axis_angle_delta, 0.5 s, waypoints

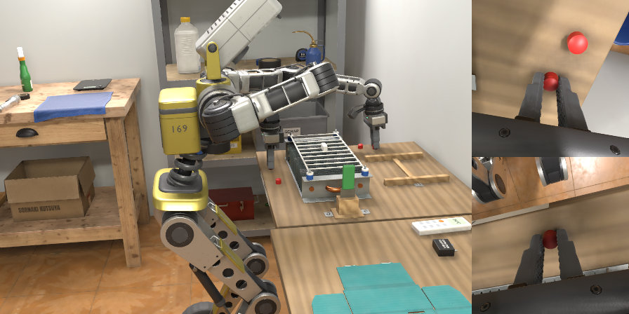R 220 96 16, 0 0 -100, 4 100 0, 17. L 624 205 16, 10 0 -100, 4 100 0, 17. Base. Camera -20 -1479 654, 7 93 -36, 99 -10 -5

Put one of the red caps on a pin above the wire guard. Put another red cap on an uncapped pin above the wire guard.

right position: 0.1 -0.3 2.3; rotation: 0.21 -0.94 0.28 0.1; gripper: 0.0
left position: -0.2 -0.1 2.0; gripper: 0.0
base: 0.0 0.0 0.0
